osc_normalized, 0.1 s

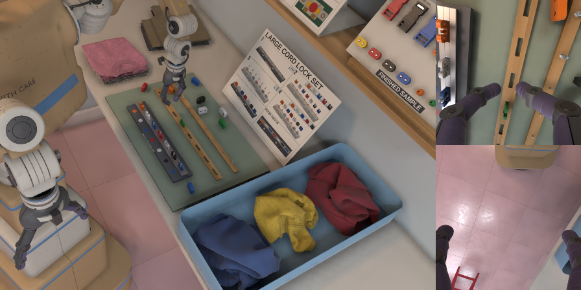R 388 -130 351, 0 0 -100, 0 100 0, 126, tips 0 -74 146, 0 74 147. L 96 547 79, 1 -2 -100, 12 99 -2, 16, tips 0 17 146, 0 -16 147. Base. Camera 812 -316 1153, -33 57 -75, 77 63 14

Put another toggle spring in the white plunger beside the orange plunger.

[0.000, 0.000, 0.000, 0.000, 0.000, 0.000, -1.00, 0.000, 0.000, 0.000, 0.000, 0.000, 0.000, -0.023, 0.121, -0.007, 0.016, 0.000, 0.071, 0.74, 0.000, 0.000, 0.000, 0.000, 0.000, 0.000, 0.000, 0.000, 0.000]
